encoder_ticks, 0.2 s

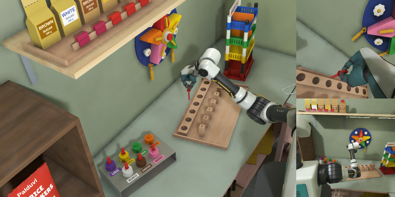R joints 40 37 93 29 -92 12, 560 -468 227, 3 -1 -100, 97 -23 4, 0, tips 15 37 124, 16 55 125, 7 45 63, -10 42 56, -22 41 51. Torso joints 355. Base. Camera 134 737 1250, 37 -67 -65, -91 -40 -10
2498,2473,3104,2377,1003,2179,0,15,37,124,16,55,125,7,45,63,-10,42,56,-22,41,51,355,0,0,2048

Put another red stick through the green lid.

2540,2352,3097,2240,962,2184,0,16,49,120,18,44,121,6,45,63,-11,43,56,-21,41,51,355,0,0,2048
